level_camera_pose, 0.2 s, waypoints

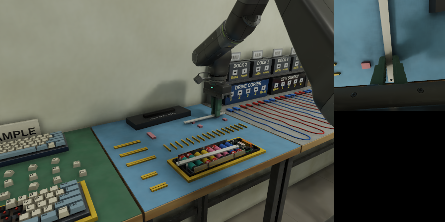R 190 317 851, 1 100 0, -49 0 87, 11. Base. Camera 337, -1 34 94, 100 2 0
R547579463501600500451500587011 B500500500

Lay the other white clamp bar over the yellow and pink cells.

R547575462501600500451500587007
